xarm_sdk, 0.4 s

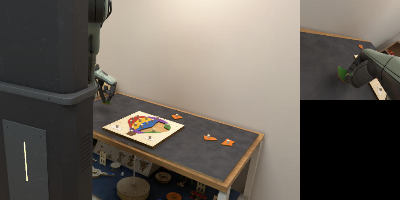R 623 225 82, 0 1 -100, 43 -90 -1, 0, tips 20 42 148, 22 68 150, 8 53 78, -13 50 69. Base. Camera -655 -477 579, 89 32 -32, 36 -93 8
arm.set_servo_cartesian([623.2, 224.9, 82.2, -179.4, 0.0, 25.6])
arm.set_gripper_position(0)
arm.move_thumb(19.6, 41.7, 148.4)
arm.move_index(21.6, 68.2, 150.2)
arm.move_middle(8.2, 53.4, 78.3)
arm.move_ring(-13.5, 50.4, 69.5)
base.move(0.0, 0.0, 0.0)

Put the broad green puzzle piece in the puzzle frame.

arm.set_servo_cartesian([603.5, 155.7, 82.9, -179.9, 0.0, 50.4])
arm.move_thumb(20.3, 48.3, 146.7)
arm.move_index(22.5, 61.7, 148.3)
arm.move_middle(8.2, 53.4, 78.2)
arm.move_ring(-13.4, 49.7, 69.8)
